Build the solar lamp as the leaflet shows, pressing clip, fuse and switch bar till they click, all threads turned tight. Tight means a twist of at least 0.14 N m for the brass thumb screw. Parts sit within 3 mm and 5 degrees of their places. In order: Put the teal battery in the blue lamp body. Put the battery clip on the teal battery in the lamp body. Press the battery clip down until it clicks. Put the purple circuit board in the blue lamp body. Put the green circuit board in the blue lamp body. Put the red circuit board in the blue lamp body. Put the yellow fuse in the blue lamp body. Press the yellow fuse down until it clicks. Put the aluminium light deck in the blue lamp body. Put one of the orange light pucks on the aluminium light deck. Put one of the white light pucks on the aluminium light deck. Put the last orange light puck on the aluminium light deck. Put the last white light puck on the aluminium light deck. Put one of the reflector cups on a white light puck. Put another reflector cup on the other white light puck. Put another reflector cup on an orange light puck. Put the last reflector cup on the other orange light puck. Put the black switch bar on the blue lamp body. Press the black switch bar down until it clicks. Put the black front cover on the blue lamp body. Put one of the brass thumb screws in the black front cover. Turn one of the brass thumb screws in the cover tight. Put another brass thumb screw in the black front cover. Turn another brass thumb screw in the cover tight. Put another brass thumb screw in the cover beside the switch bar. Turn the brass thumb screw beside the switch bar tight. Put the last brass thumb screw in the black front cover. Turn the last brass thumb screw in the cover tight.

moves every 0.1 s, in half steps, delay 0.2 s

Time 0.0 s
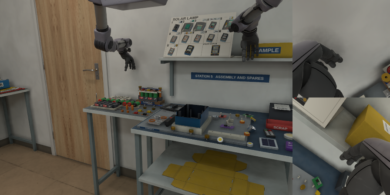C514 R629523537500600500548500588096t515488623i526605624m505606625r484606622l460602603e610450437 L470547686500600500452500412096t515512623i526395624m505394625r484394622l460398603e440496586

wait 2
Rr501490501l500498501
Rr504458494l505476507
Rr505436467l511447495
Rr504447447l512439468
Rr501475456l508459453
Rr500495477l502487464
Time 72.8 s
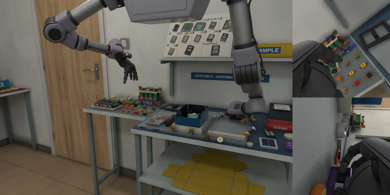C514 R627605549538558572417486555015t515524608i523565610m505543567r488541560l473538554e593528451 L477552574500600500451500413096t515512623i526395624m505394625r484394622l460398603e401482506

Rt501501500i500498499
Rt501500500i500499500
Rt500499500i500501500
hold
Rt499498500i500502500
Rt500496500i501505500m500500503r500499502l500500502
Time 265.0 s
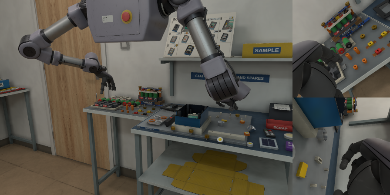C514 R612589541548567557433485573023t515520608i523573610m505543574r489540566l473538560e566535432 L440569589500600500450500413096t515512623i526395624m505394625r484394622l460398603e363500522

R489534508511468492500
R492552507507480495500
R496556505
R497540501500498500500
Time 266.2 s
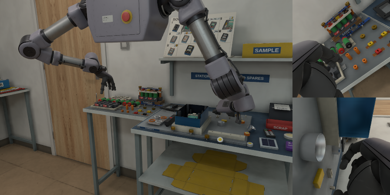C514 R609601544536559573416486553023t515520608i523573610m505543574r489540566l473538560e570537441 L440569589500600500450500413096t515512623i526395624m505394625r484394622l460398603e363500522

R500512500499500502500
R500512500
R502510501
R503512499
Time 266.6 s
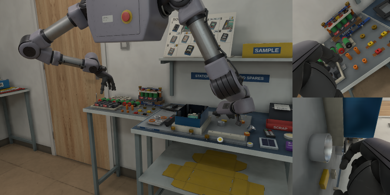C514 R609603544535559573416485552023t515520608i523573610m505543574r489540566l473538560e570537443 L440569589500600500450500413096t515512623i526395624m505394625r484394622l460398603e363500521

R501512498
R500512500
R500512500
R500512500
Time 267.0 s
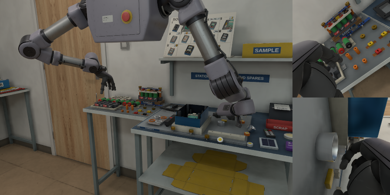C514 R610606544535559573416485552023t515520608i523573610m505543574r489540566l473538560e570538444 L440569589500600500450500413096t515512623i526395624m505394625r484394622l460398603e363500522

R500512500
R500512500
R499510502
R500506500
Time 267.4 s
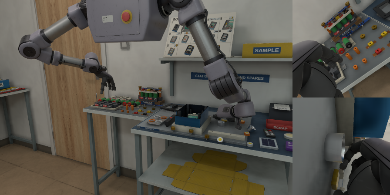C514 R610608544535559573416485552023t515520608i523573610m505543574r489540566l473538560e570538446 L440569589500600500450500413096t515512623i526395624m505394625r484394622l460398603e363500521

hold
R501500498498498499500
hold
hold
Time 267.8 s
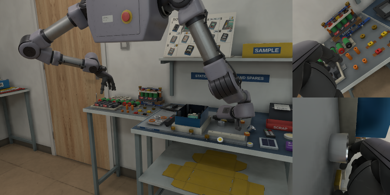C514 R610609544535559573416485552023t515520608i523573610m505543574r489540566l473538560e570539447 L440569589500600500450500413096t515512623i526395624m505394625r484394622l460398603e363500521

Rt500501500
Rt500504500i500496500
Rt500505500i500495500
Ri500495500
Ri500495500
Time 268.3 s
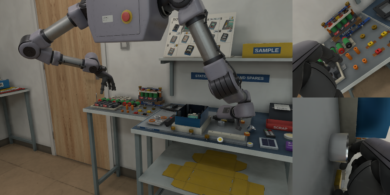C514 R610609544534560572416486552018t515523608i523570610m505543574r489540566l473538560e570539447 L440569589500600500450500413096t515512623i526395624m505394625r484394622l460398603e363500522

Ri500495500
Rt500501500i500495500
Rt500499500i500499499
Rt501502499i500497498m500500497r500500498l500500498
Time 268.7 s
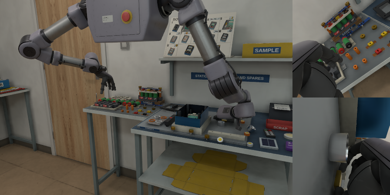C514 R610609544534560573416486552015t515525608i523565610m505543574r489540566l473538560e570539447 L440569589500600500450500413096t515512623i526395624m505394625r484394622l460398603e363500522

Rt501503499r500500497
Rt501506498i500495498m500500497l500500497
Rt500505499m500500497r500500497
Rm500500497r500500497l500500498
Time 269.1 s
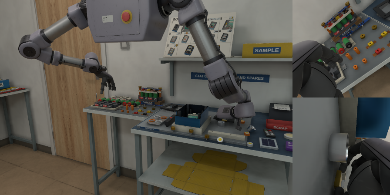C514 R610609544534560572416486552014t516525608i523565609m505543572r489540563l473538558e570539447 L440569589500600500450500413096t515512623i526395624m505394625r484394622l460398603e363500522

Rt501504499i500496499m500500497l500500498
Rt501502500i500497500m500500497r500500497l500500498
Rr500501498l500501498
R501488503496504503500r500501499
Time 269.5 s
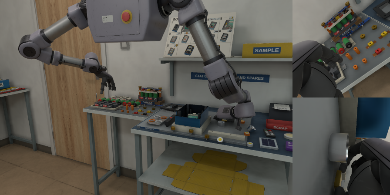C514 R610609544534560572416486552013t515526608i523565610m505543568r489540560l473538555e570539447 L440569589500600500450500413096t515512623i526395624m505394625r484394622l460398603e363500522

R499472506492512507500r500501501
R497470510486518511500
R496480513481524515500
R496490513479528516500t500502499m500500501l500500501
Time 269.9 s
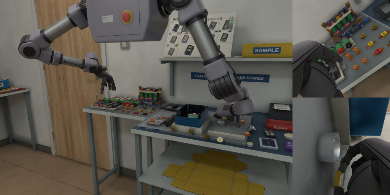C514 R610605545537565566420485558014t516525609i522565610m505543567r488541560l473539554e568539444 L440569589500600500450500413096t515512623i526395624m505394625r484394622l460398603e363500522

R497492516479530516500
R497492514478530518500
R499494515480530519500
R499494515481530520500t501503499i500496498m500501499l500500499
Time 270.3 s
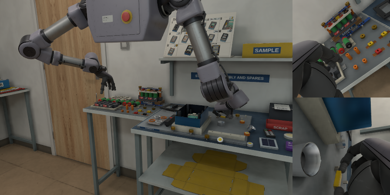C514 R609604547539579548435487575014t515525608i522565610m505543568r488541560l473539555e561542447 L440569589500600500450500413096t515512623i526395624m505394625r484394622l460398603e363500521

R499496515481530522500t501502499i500497499
R497496514482530523500m500501500
R499494515484530523500t500502499m500500501l500500501
R500494513484528523500l500500501
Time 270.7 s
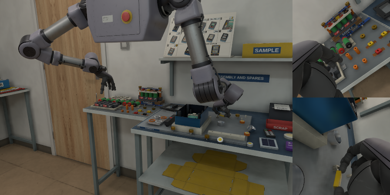C514 R609603550534589529454489588014t516525608i522565610m505544567r488541560l473539554e556544454 L440569589500600500450500413096t515512623i526395624m505394625r484394622l460398603e363500521

R500494513486528524500
R500496513488530525500
R500498513488530525500
R501498512490528526500
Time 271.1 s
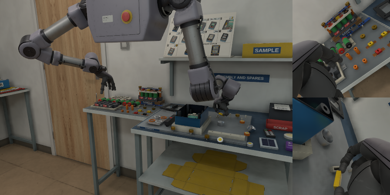C514 R608602552522597514475492597014t515526608i522565610m505544568r488541560l473539555e555545461 L440569589500600500450500413096t515512623i526395624m505394625r484394622l460398603e363500521

R503494512491528527500
R503496512491530527500
R501496512494528526500
R501496512496528527500
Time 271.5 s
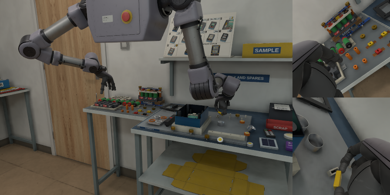C514 R608602554505600504497497600014t515526608i522565610m505544568r488541560l473539555e557545467 L440569589500600500450500413096t515512623i526395624m505394625r484394622l460398603e363500521

R502498510496528527500
R502498510498528528500
R502498510499528529500
R503500508502530528500
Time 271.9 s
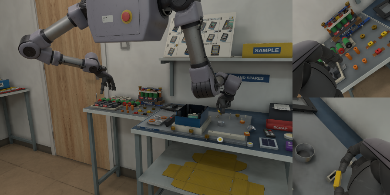C514 R607601556486599502517501599014t515526608i522565610m505544568r488541560l473539555e560544470 L440569589500600500450500413096t515512623i526395624m505394625r484394622l460398603e363500521

R503500508503530526500
R501502507505528527500
R501502507507528528500
R501502507509528527500
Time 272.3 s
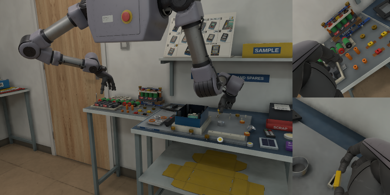C514 R607601558468594508537505593014t515526608i522565610m505544568r488541560l473539555e562543471 L440569589500600500450500413096t515512623i526395624m505394625r484394622l460398603e363500522

R501502507509530527500
R499506506510528525500
R500512504509526522500
R498514504508518515500
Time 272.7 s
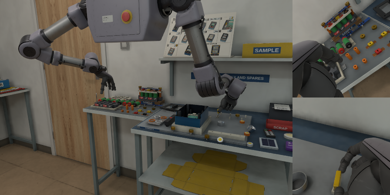C514 R607601560454586522554508584014t515526608i522565610m505544568r488541560l473539555e564543469 L440569589500600500450500413096t515512623i526395624m505394625r484394622l460398603e363500522

hold
R500502500502502501500
hold
hold
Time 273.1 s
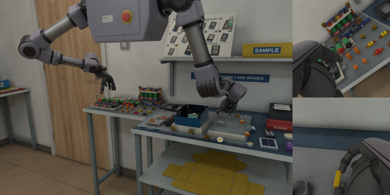C514 R606603561450582529560509580014t515526608i522565610m505544568r488541560l473539555e564543468 L440569589500600500450500413096t515512623i526395624m505394625r484394622l460398603e363500522

R500502500499500502500
R502504501500502504500
R503504499500502504500
hold
R500504500
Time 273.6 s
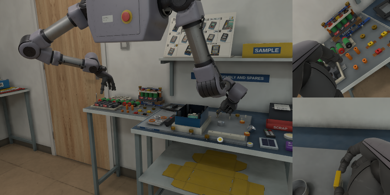C514 R606604561448580529561510579014t515526608i522565610m505544568r488541560l473539555e564543468 L440569589500600500450500413096t515512623i526395624m505394625r484394622l460398603e363500522

R500508500
R500510500
R500510500
R500510500
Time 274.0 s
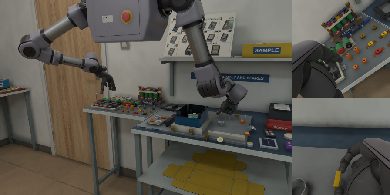C514 R606605561448580529560510579014t515526608i522565610m505544568r488541560l473539555e564543469 L440569589500600500450500413096t515512623i526395624m505394625r484394622l460398603e363500522

R500510500
R500508500
hold
hold
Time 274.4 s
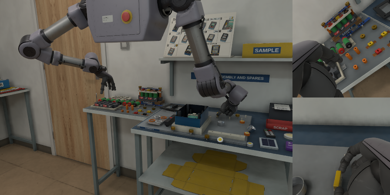C514 R607607561448580529561510579014t515526608i522565610m505544568r488541560l473539555e564543470 L440569589500600500450500413096t515512623i526395624m505394625r484394622l460398603e363500521

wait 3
R498502499
hold
hold
Rt500501500i500498499
Ri500499500
Rt500499500i500501500
hold
Rt500498500i500501500
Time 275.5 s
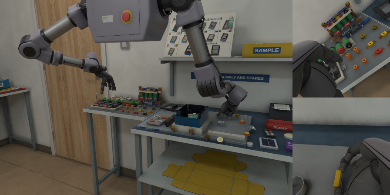C514 R606607561448580529561510579015t515525608i523566610m505544568r488541560l473539555e564543470 L440569589500600500450500413096t515512623i526395624m505394625r484394622l460398603e363500522

Ri500501500
Rt500496500i500504500
Rt500496500i500506500m500500502r500499502l500500502
Rt500498500m500499504r500499504l500499503
R500496500i500502499m500499505r500499505l500498504
R500484500l500499504
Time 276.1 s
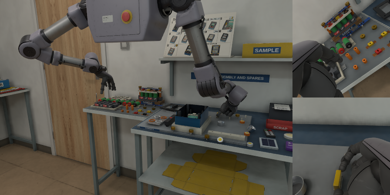C514 R606607561448581529561510579022t515521608i523571610m505544569r489541561l473538556e564543470 L440569589500600500450500413096t515512623i526395624m505394625r484394622l460398603e363500522

R500470500m500500503r500500502l500500503
R500462500r500500501l500501501
R500462500
R500476500
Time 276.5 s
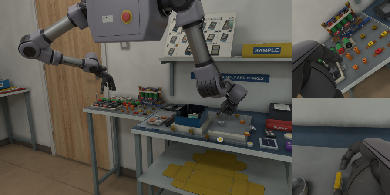C514 R606603561448581529561510579022t515521608i523572609m505543574r489540565l473537560e564543468 L440569589500600500450500413096t515512623i526395624m505394625r484394622l460398603e363500522

hold
hold
hold
hold
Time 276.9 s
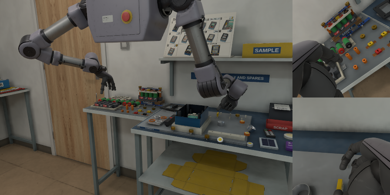C514 R606599561448580529561510579022t515521608i523572609m505543574r489540566l473538560e564543466 L440569589500600500450500413096t515512623i526395624m505394625r484394622l460398603e363500522

hold
R502500501
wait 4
Rt500498504i500504506
Rt500490512i501514514
Rt500477515i502526515
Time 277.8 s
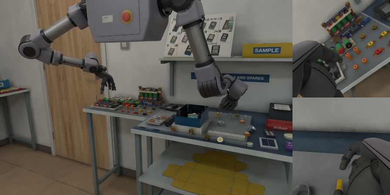C514 R607599561448580529561510579022t515521608i523572610m505543574r489540566l473538560e564543467 L440569589500600500450500413096t515512623i526395624m505394625r484394622l460398603e363500522

Rt500472511i502525509
Rt500477504i502519502
hold
Rt500495499
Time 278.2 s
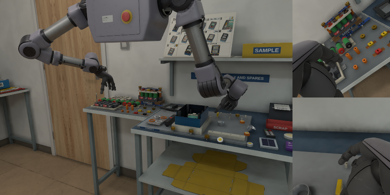C514 R607599561448580529561510579061t515496624i525600626m505543574r489540566l473538560e564543467 L440569589500600500450500413096t515512623i526395624m505394625r484394622l460398603e363500522

hold
hold
R500490500490500488500t501502501i500498501
R499480502480498477500t500505502i499494501
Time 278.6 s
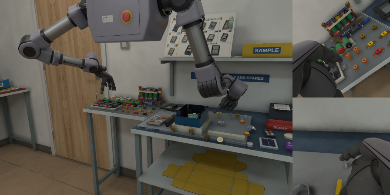C514 R606599561448580529561510579071t515488623i526604625m505543574r489540566l473538560e564543467 L440569589500600500450500413096t515512623i526395624m505394625r484394622l460398603e363500522

R496476503476498471500t500508501i499491500
R498480504476500473500t500510501i499490500
R500488500485500481500t500512500i499490499
Ri499490500
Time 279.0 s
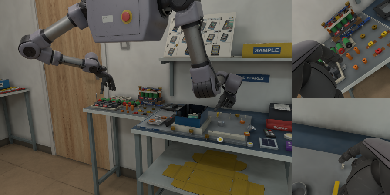C514 R607595560464592516562511578059t515494624i525594626m505543574r489540566l473538560e558545471 L440569589500600500450500413096t515512623i526395624m505394625r484394622l460398603e363500521

Ri499490500
Rt500502498i499489500
Rt500504500i499489500
Rt500508500i500495500
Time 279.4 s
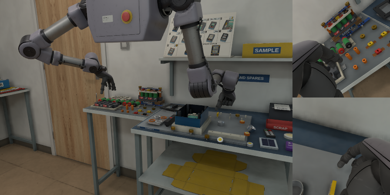C514 R607595560467593514562511578043t515504624i524582626m505543574r489540566l473538560e557545472 L440569589500600500450500413096t515512623i526395624m505394625r484394622l460398603e363500522

R497500501498500499500t500510500i500496500
Rt500510500
Rt500498500
Rt500502500i499494499m500500499r500500499l500500499
